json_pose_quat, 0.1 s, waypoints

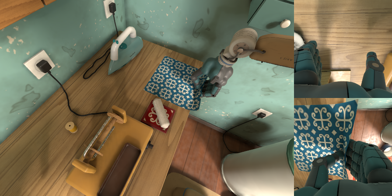R 350 -562 24, 13 1 -99, -99 0 -13, 0, tips 0 -11 177, 43 13 182, 14 13 182, -14 13 182, -43 13 182. L 662 242 77, 1 0 -100, 0 -100 0, 156, tips 0 97 180, 43 -93 183, 14 -93 183, -14 -93 183, -43 -93 183. Camera 443 -73 558, 17 -48 -86, -89 -44 7
{"right": {"position": [0.350, -0.562, 0.024], "rotation": [0.051, -0.705, 0.707, -0.043], "gripper": 0.000, "thumb": [0.000, -0.011, 0.177], "index": [0.043, 0.013, 0.182], "middle": [0.014, 0.013, 0.182], "ring": [-0.014, 0.013, 0.182], "little": [-0.043, 0.013, 0.182]}, "left": {"position": [0.662, 0.242, 0.077], "rotation": [0.001, 1.000, -0.001, 0.007], "gripper": 0.156, "thumb": [0.000, 0.097, 0.180], "index": [0.043, -0.093, 0.183], "middle": [0.014, -0.093, 0.183], "ring": [-0.014, -0.093, 0.183], "little": [-0.043, -0.093, 0.183]}}

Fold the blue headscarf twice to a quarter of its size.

{"right": {"position": [0.357, -0.562, 0.036], "rotation": [0.054, -0.704, 0.706, -0.048], "index": [0.043, 0.013, 0.181], "middle": [0.014, 0.013, 0.181], "ring": [-0.014, 0.013, 0.181], "little": [-0.043, 0.013, 0.181]}, "left": {"position": [0.662, 0.243, 0.077], "rotation": [-0.002, 1.000, -0.001, -0.002]}}
